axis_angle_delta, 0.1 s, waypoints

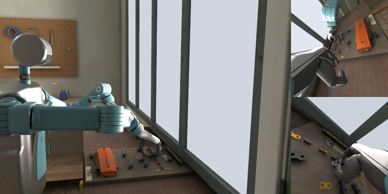R 601 -3 19, 4 -1 -100, 98 -21 4, 0, tips 18 36 106, 19 51 107, 7 44 71. L 466 240 102, 0 0 -100, -57 82 0, 15, tips 17 -25 106, 17 -68 108, 6 -43 74. Base. Camera 310 -1067 445, 24 96 -13, 97 -24 1

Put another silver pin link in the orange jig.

right position: -0.4 0.1 0.8; rotation: 0.56 0.60 -0.57 0.6; thumb: 0.0 0.4 -0.1; index: 0.0 -0.2 -0.2; middle: 0.0 0.0 -0.2
left position: 0.1 0.0 0.1; rotation: 0.03 -0.33 0.94 0.7; gripper: 1.6; thumb: 0.0 0.0 0.0; index: 0.0 0.0 0.0; middle: 0.0 0.0 0.1
base: 0.0 0.0 0.0
